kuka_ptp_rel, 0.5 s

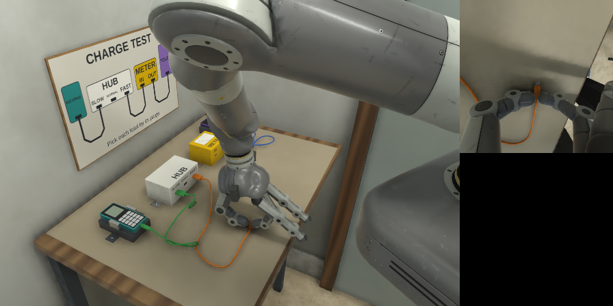R joints -70 67 -53 120 58 58 90, 429 143 9, -12 -10 -99, -74 -65 16, 5, tips 0 -15 158, 30 125 157, 0 13 160, -30 124 157. Torso joints 849. Base. Camera -57 481 591, 73 -42 -54, -51 -86 0

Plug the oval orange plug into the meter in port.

PTP_REL {A1 1.28, A2 -2.77, A3 2.05, A4 5.19, A5 11.59, A6 -5.66, A7 -9.31}
GRIP(5.1)
SET_middle({middle_x 0.0, middle_y -1.0, middle_z -1.1})
